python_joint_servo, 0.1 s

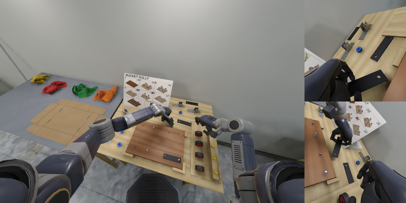R joints 100 24 -79 108 47 -80 -35, 410 -308 160, 0 1 -100, 90 43 0, 27, tips 16 18 107, 16 76 107, 6 44 74, -10 40 66, -22 39 59. L joints -1 51 -77 52 41 -39 17, 549 -111 59, 0 0 -100, -74 68 0, 16, tips 17 -24 108, 17 -66 108, 6 -45 64, -10 -42 57, -22 -41 52. Torso joints 701. Base. Head 0 49. Camera 112 -1 759, 66 0 -75, 0 -100 0
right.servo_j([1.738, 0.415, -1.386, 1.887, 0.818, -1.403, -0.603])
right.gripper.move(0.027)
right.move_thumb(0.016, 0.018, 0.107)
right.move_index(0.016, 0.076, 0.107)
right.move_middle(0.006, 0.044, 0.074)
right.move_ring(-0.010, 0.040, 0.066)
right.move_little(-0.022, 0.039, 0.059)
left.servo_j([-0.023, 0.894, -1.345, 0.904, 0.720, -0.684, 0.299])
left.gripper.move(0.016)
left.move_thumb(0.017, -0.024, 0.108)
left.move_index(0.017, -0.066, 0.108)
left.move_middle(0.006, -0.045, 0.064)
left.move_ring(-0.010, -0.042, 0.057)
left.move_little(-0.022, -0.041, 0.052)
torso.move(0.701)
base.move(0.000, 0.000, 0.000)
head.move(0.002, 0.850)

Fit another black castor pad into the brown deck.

right.move_little(-0.021, 0.039, 0.059)
left.servo_j([0.072, 0.892, -1.372, 0.973, 0.924, -0.693, -0.013])
left.gripper.move(0.001)
left.move_thumb(0.018, -0.036, 0.102)
left.move_index(0.019, -0.054, 0.102)
left.move_ring(-0.010, -0.043, 0.057)
left.move_little(-0.022, -0.041, 0.051)
head.move(0.000, 0.849)
